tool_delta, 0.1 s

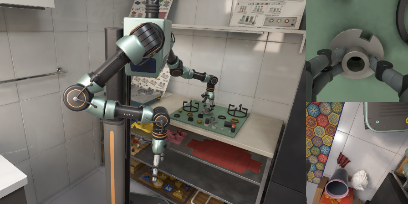R 47 578 771, 0 100 0, 17 0 99, 126, tips 0 -75 146, 12 74 147, -12 74 147. L 462 613 1584, 0 100 0, -49 0 87, 29, tips 0 23 145, 12 -23 146, -12 -23 147. Base. Camera 1446, 2 34 94, 100 -5 0

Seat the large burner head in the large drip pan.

R500500500500500500500i500500500m500500500 L497502481500500474486t500489497i500508498m500509498 B500500500
